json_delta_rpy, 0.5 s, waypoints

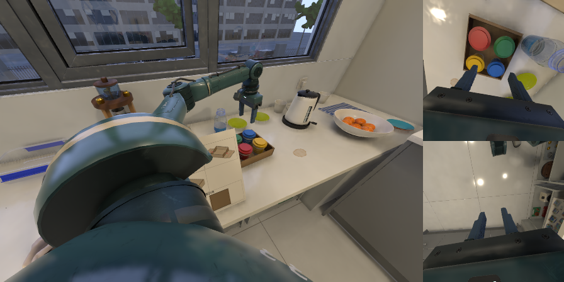R 379 -228 206, 1 0 -100, 0 100 0, 34. L 511 502 218, 8 0 -100, -2 100 0, 68. Base. Head 60 40. Camera 72 74 563, 38 66 -64, 87 -50 0

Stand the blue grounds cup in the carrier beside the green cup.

{"done": true}
